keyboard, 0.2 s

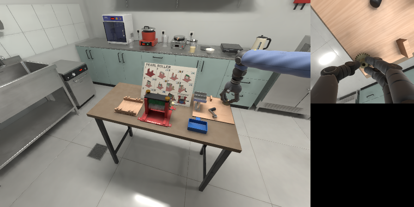R 573 607 775, 11 99 9, -61 0 79, 9, tips 0 -16 174, 15 16 176, -15 16 177. Base. Head 2 39. Camera 649, 0 63 77, 100 1 0

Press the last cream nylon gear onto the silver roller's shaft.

> r3 x9 thumb 0 -5 4 index 0 3 2 middle 0 4 2
